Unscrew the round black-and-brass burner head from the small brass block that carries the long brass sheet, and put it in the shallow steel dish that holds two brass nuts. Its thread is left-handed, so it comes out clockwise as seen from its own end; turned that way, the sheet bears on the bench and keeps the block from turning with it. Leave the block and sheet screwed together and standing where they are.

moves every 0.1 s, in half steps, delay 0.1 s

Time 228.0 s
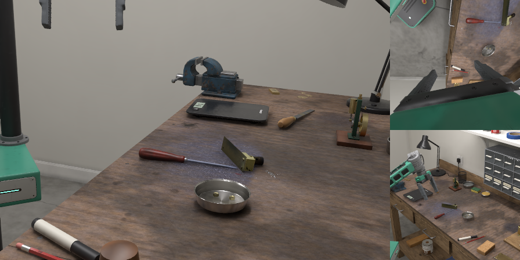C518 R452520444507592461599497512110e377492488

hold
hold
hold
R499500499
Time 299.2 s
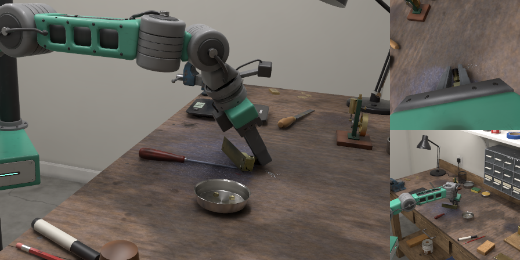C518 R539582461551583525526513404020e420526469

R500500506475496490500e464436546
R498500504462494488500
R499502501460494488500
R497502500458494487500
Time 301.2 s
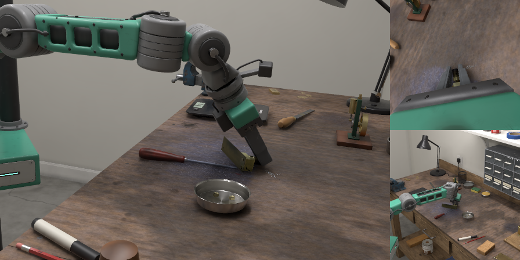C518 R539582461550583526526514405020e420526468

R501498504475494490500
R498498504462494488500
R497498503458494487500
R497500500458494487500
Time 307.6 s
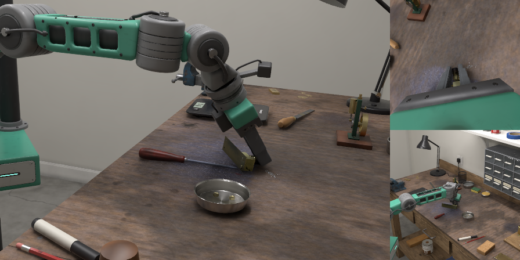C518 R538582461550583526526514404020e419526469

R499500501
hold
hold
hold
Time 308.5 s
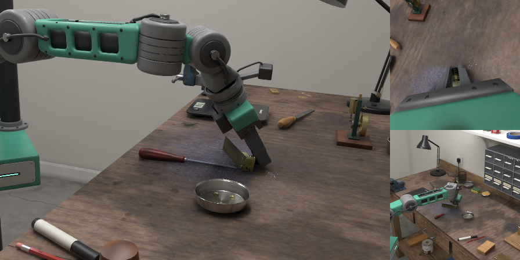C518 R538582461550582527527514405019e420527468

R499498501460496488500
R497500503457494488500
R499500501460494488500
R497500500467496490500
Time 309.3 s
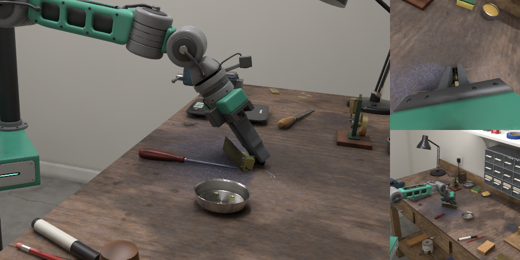C518 R538582462561579494532469410016e407513486

R501498499522504507500
R502500496533506510500e528526459
R500500497538506512500
R500500497540506512500
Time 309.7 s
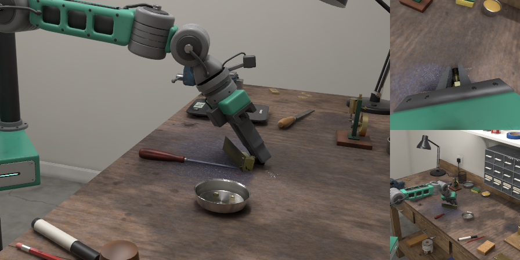C518 R538582462558582502531481407020e410517483

R500500497540504512500
R499500499535504512500
R497502497526504508480
R497502500518502505500
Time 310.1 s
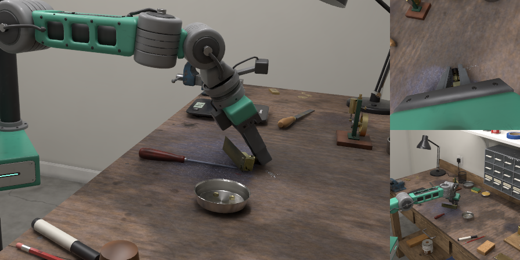C518 R538582461551583522527508404020e418525472

hold
R501500501493498495500
R503498503476496492500
R498496504467494490500
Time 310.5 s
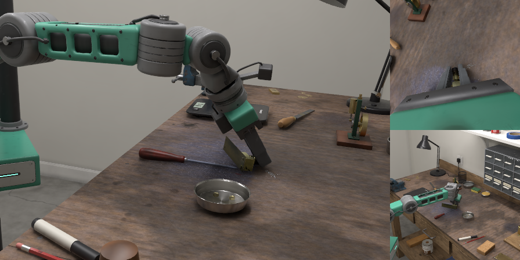C518 R538582461551582526526514405017e420528468

R499498501461494490500
R499500501458494487500
R497500503458496487500
R497500500465496491500
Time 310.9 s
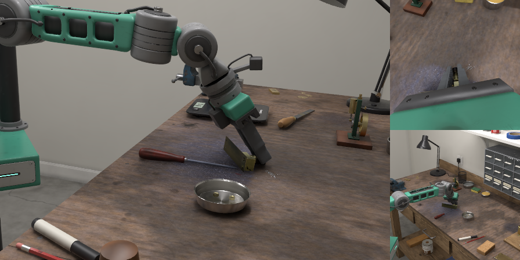C518 R539582462556582509531489406016e412521480

R497500500473498494510
R499500499482498495504
R499500501
R500498500508502503500
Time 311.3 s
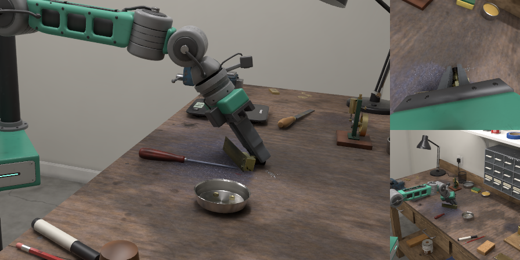C518 R538582462560580495532470410016e407517486

R500498500524504508500
R502500496533506510500
R500500497538506512500e537536448
R500500497540506512500
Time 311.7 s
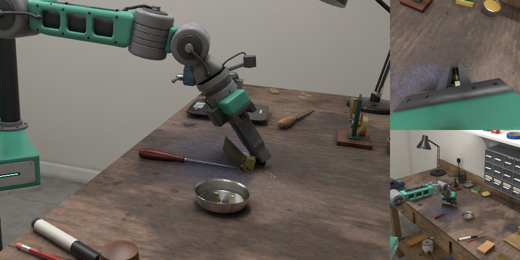C518 R538582462558582502531481407020e410519483

R499500496540506512500
R497502497533504510500
R499502499526502508500
R499502501517500504500
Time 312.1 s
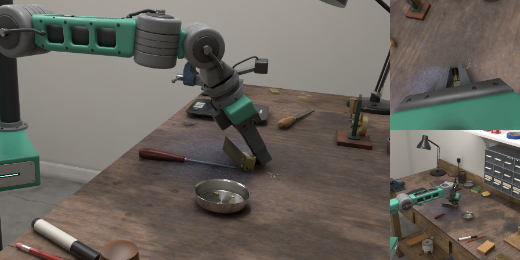C518 R538582461552583521527508404020e418527472

hold
R499500501
R500500500500500500500
hold
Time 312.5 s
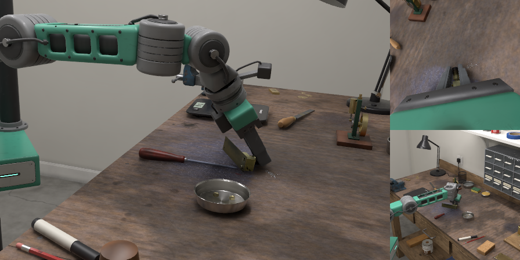C518 R538582461550582527526515405020e420530468

hold
R501500501
R501502501
hold
R500500500501500501480
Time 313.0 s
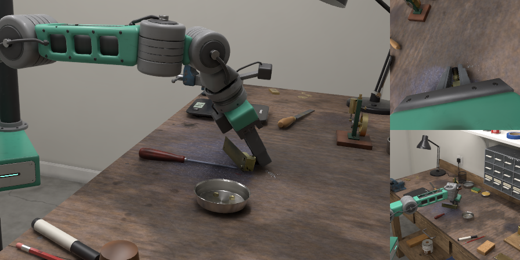C518 R538582461550582527526515405020e421530468

hold
R500502500496500498500
R500500500485498495500
R500498503472496490500
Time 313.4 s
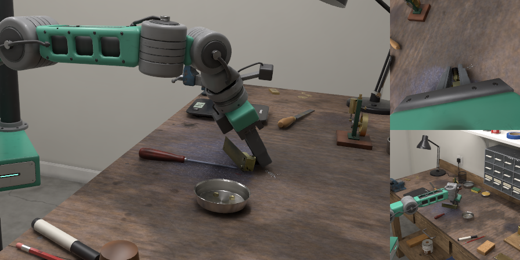C518 R539583461550582527526515405017e421530468

R500498503462494488500
R497498503460494488500
R497500500460494488500
R497500500462496488500
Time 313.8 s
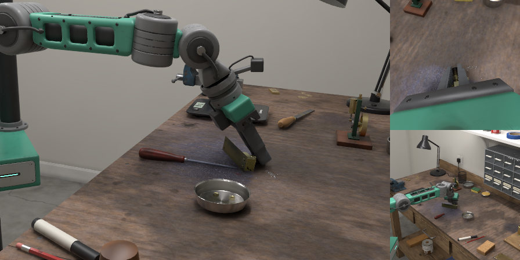C518 R539583462555583513530495405016e413525478

R497500500467496490500
R497498500476498495500
R499500499486500496500
R506498500493500498500
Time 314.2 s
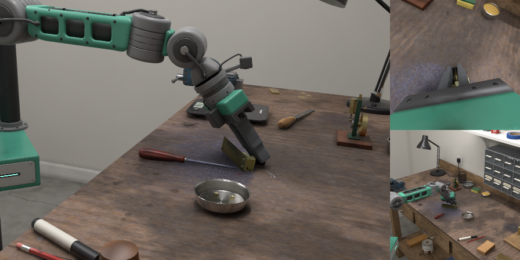C518 R538583462561579495532470410016e407522486

R515500505
R521500508
R513500505
hold
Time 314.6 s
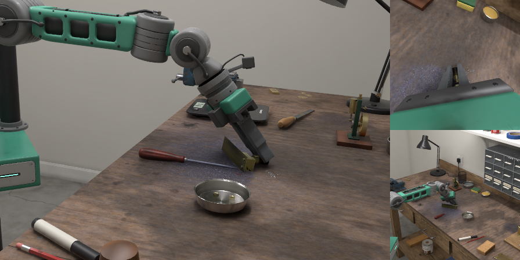C518 R540583462561579492532467411016e408523487

hold
hold
R506490500
R510478502
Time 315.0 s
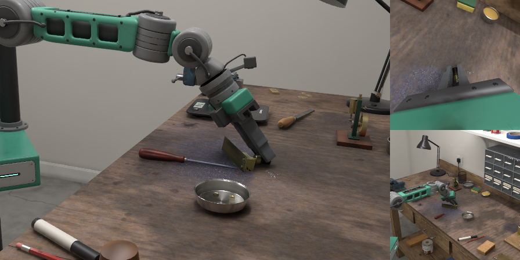C518 R541583462561579492532467411016e409523487

R509462498504504499500
R503452489509506498500
R489444467514510498500
R474446445517514498500
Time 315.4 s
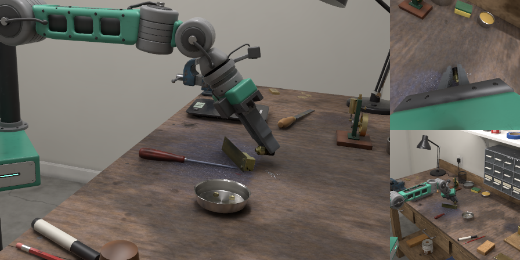C518 R543576462562578493529469410016e410522487

R458452424519514497500
R449464408519514497500
R445478401517512498500
R446490398514512498500
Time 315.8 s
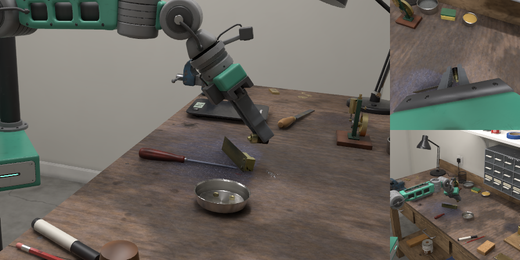C518 R537567451563578496521478405016e405518480

R446500395514512498500
R447508400514510498500
R452516406514510498500
R457522417514510498500
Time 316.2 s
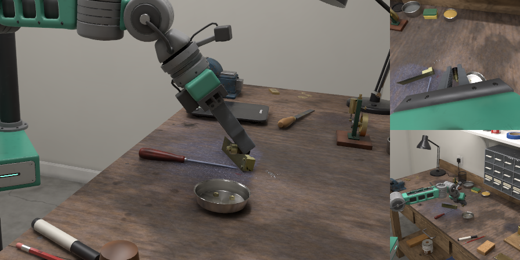C518 R524566427564577499512489401016e400516470

R469528439513512499500
R479530457511512498500
R491522478
Re500518492
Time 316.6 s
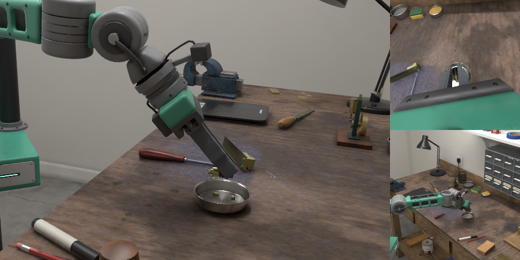C518 R517571414565576501504498400016e398518463

R499500499500500500500
Re502512496
hold
hold
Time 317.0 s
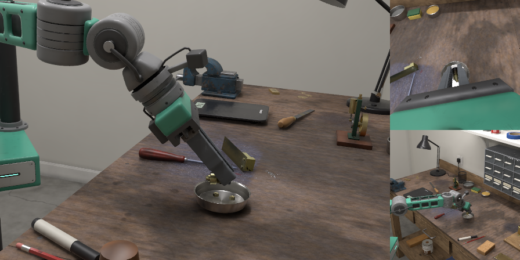C518 R517572413566575502503499400016e398520463

hold
R501510499
R501520499
R503528497
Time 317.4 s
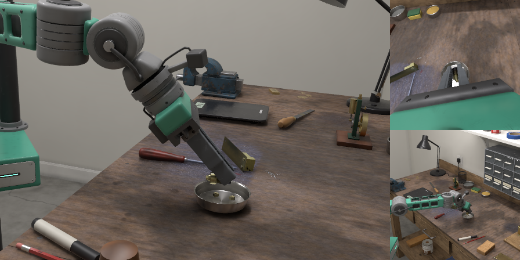C518 R517573413566575502503499400016e398520462

R501528499
R500526497
R499518499
R500512500
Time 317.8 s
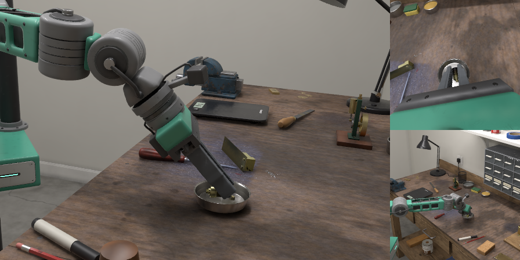C518 R517579413566575502503499400016e398522462

R500508500
hold
hold
hold
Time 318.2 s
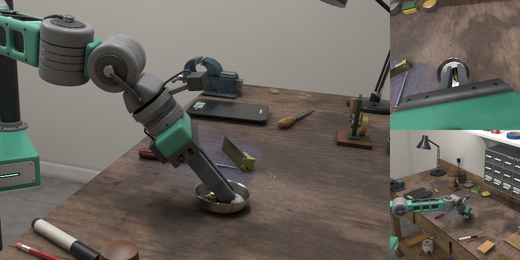C518 R517580412566575502503499400016e399523462

R500500500500500500510
R500500500500500500507
hold
hold
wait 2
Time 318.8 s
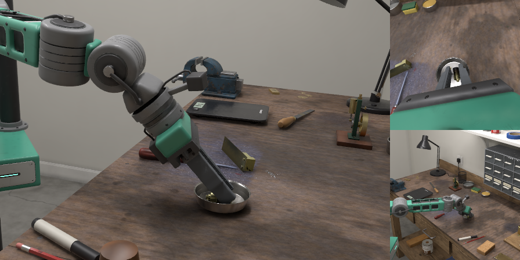C518 R517580412566575501503499400023e399523462

R499498501
R496492501
R492480500
R487466498
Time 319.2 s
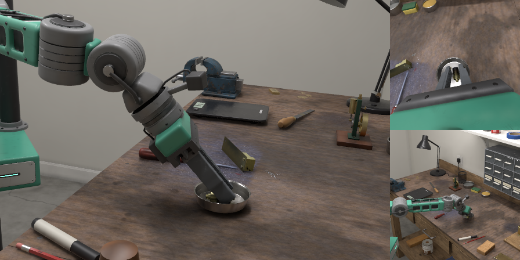C518 R517580413566575501503499400023e398522463

R483450499500500500527
R476432500
R470422500
R472424499
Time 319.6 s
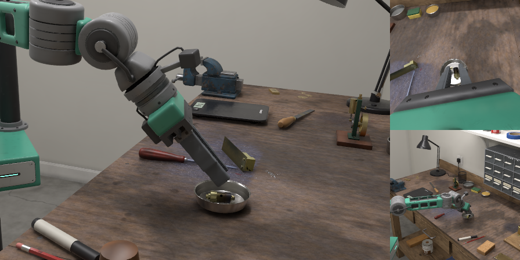C518 R514571413566575501503499400023e396518463

R476440497
R487468501
R494490500
R500498500
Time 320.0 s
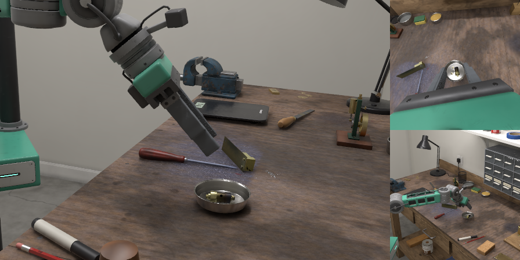C518 R509558412566575501503499400050e393513464

hold
Re503510494
hold
hold
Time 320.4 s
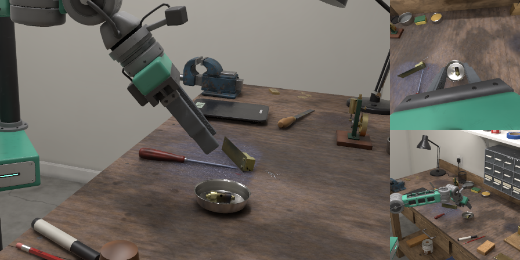C518 R509558412566575501503499400050e393513464

hold
hold
hold
hold
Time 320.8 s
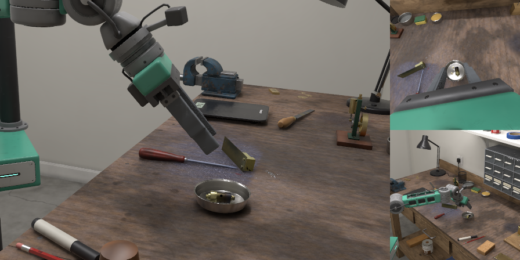C518 R509558412566575502503499400050e393514463

hold
hold
hold
hold
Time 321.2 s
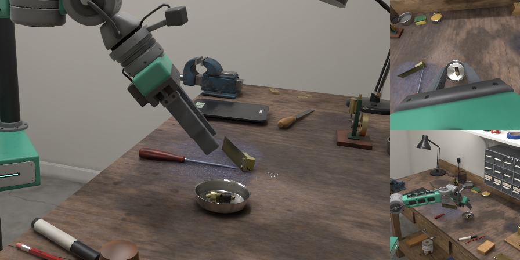C518 R509558412566575502503499400050e393514463

done
